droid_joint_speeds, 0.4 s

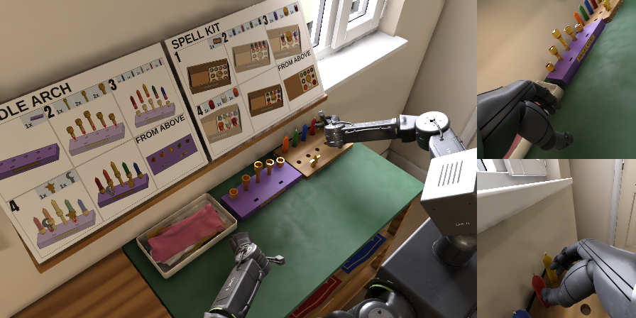R joints 91 47 -112 82 30 -73 170, 682 -393 103, 79 -6 -61, -7 -100 0, 29, tips 13 18 105, 20 60 105, 5 60 105, -8 34 55, -18 33 50. L joints 103 68 -123 130 37 -39 62, 467 186 69, 15 -7 -99, -88 45 -17, 38, tips 13 -14 105, 18 -64 105, 3 -64 105, -10 -65 102, -23 -67 92. Torso joints 651. Base. Camera 19 597 1091, 53 -45 -72, -65 -76 0

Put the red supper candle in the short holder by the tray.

[-0.05, -0.08, -0.01, -0.16, 0.01, 0.08, 0.00, 0.64, 0.000, 0.000, 0.000, 0.000, 0.000, 0.000, 0.000, 0.000, 0.000, 0.000, 0.000, 0.000, 0.000, 0.000, 0.000, 0.00, 0.00, 0.00, 0.00, 0.00, 0.00, 0.00, 0.53, 0.000, 0.000, 0.000, 0.000, 0.000, 0.000, 0.000, 0.000, 0.000, 0.000, 0.000, 0.000, 0.000, 0.000, 0.000, 0.001, 0.000, 0.000, 0.000]
